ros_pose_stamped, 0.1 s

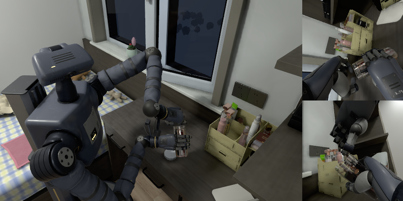R 532 119 129, 86 38 -35, 51 -57 64, 35, tips 15 22 125, 20 81 127, 4 63 125, -13 73 121, -28 82 109. L 483 149 199, 8 52 -85, -99 -3 -11, 7, tips 18 -31 106, 19 -61 108, 6 -45 63, -10 -43 56, -22 -42 51. Base. Camera 402 -620 880, -5 82 -57, 100 6 0
right_pose: {position: {x: 0.5320, y: 0.1191, z: 0.1289}, orientation: {x: 0.682, y: 0.455, z: 0.564, w: 0.095}}
right_gripper: {position: 0.0354}
right_thumb: {thumb_x: 0.0151, thumb_y: 0.0219, thumb_z: 0.1251}
right_index: {index_x: 0.0205, index_y: 0.0814, index_z: 0.1274}
right_middle: {middle_x: 0.0044, middle_y: 0.0632, middle_z: 0.1254}
right_ring: {ring_x: -0.0125, ring_y: 0.0732, ring_z: 0.1210}
right_little: {little_x: -0.0277, little_y: 0.0820, little_z: 0.1091}
left_pose: {position: {x: 0.4829, y: 0.1489, z: 0.1994}, orientation: {x: -0.701, y: 0.658, z: 0.157, w: 0.225}}
left_gripper: {position: 0.0065}
left_thumb: {thumb_x: 0.0178, thumb_y: -0.0312, thumb_z: 0.1065}
left_index: {index_x: 0.0193, index_y: -0.0608, index_z: 0.1078}
left_middle: {middle_x: 0.0063, middle_y: -0.0447, middle_z: 0.0630}
left_ring: {ring_x: -0.0098, ring_y: -0.0427, ring_z: 0.0563}
left_little: {little_x: -0.0221, little_y: -0.0418, little_z: 0.0511}
base: {forward: 0.0000, left: 0.0000, turn_left: 0.000}

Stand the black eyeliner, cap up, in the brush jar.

right_pose: {position: {x: 0.5317, y: 0.1192, z: 0.1294}, orientation: {x: 0.682, y: 0.456, z: 0.564, w: 0.095}}
right_gripper: {position: 0.0207}
right_thumb: {thumb_x: 0.0144, thumb_y: 0.0538, thumb_z: 0.1173}
right_index: {index_x: 0.0204, index_y: 0.0706, index_z: 0.1273}
right_middle: {middle_x: 0.0047, middle_y: 0.0532, middle_z: 0.1215}
right_ring: {ring_x: -0.0125, ring_y: 0.0783, ring_z: 0.1212}
right_little: {little_x: -0.0276, little_y: 0.0746, little_z: 0.1098}
left_pose: {position: {x: 0.4827, y: 0.1494, z: 0.1998}, orientation: {x: -0.701, y: 0.658, z: 0.157, w: 0.225}}
left_gripper: {position: 0.0084}
left_thumb: {thumb_x: 0.0179, thumb_y: -0.0306, thumb_z: 0.1066}
left_index: {index_x: 0.0188, index_y: -0.0632, index_z: 0.1078}
left_middle: {middle_x: 0.0063, middle_y: -0.0445, middle_z: 0.0699}
left_ring: {ring_x: -0.0098, ring_y: -0.0410, ring_z: 0.0615}
left_little: {little_x: -0.0215, little_y: -0.0395, little_z: 0.0546}
